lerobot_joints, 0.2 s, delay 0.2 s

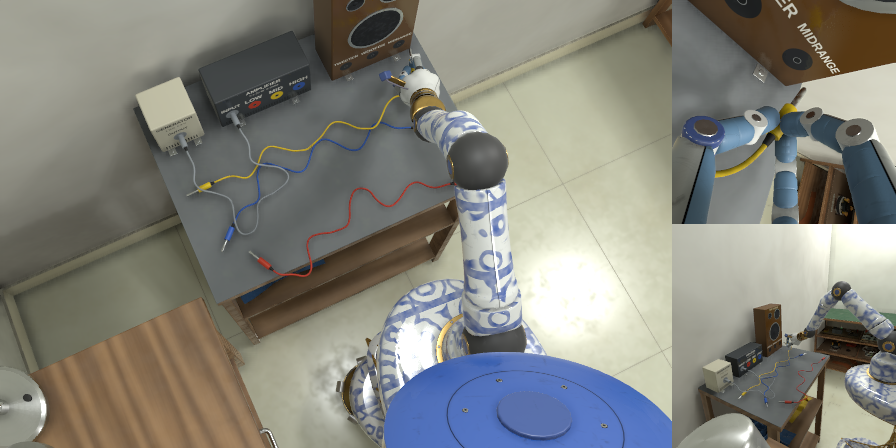R joints 9 45 -2 107 11 -27 55, 703 -135 61, 79 -23 -57, 3 -91 42, 6, tips 0 -13 146, 5 3 142, -12 9 146. Torso joints 552. Base. Camera -1 332 1570, 27 -11 -96, -36 -93 0
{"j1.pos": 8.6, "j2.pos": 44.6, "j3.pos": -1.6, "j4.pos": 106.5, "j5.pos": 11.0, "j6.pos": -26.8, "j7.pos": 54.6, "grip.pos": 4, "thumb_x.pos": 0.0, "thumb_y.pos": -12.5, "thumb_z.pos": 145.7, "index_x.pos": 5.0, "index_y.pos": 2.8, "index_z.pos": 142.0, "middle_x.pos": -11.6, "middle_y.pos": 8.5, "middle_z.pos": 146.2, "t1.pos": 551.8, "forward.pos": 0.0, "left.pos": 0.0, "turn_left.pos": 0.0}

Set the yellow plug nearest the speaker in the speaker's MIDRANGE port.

{"j1.pos": 29.3, "j2.pos": 47.2, "j3.pos": 16.0, "j4.pos": 103.0, "j5.pos": -21.6, "j6.pos": -21.9, "j7.pos": 60.3, "grip.pos": 0, "thumb_x.pos": 0.0, "thumb_y.pos": -6.3, "thumb_z.pos": 142.7, "index_x.pos": 3.6, "index_y.pos": 2.2, "index_z.pos": 141.7, "middle_x.pos": -5.0, "middle_y.pos": 2.1, "middle_z.pos": 142.1, "t1.pos": 551.8, "forward.pos": 0.1, "left.pos": 0.0, "turn_left.pos": 0.0}
